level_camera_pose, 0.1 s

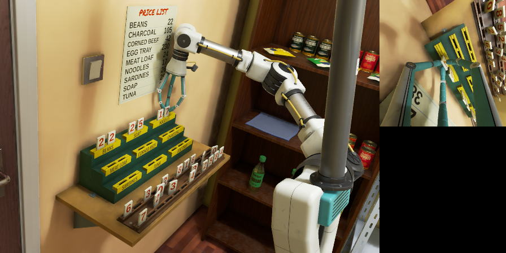R 1 538 1278, -9 100 0, 5 1 -100, 12, tips 0 -10 199, 14 9 200, -9 6 199. Base. Camera 711, 7 43 90, 99 -17 0
R500634569491600500505501400012t500500500i500500500m500500500 B500500500

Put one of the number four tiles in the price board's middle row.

R502628569491600500505501400029t500490500i506502499m492505500
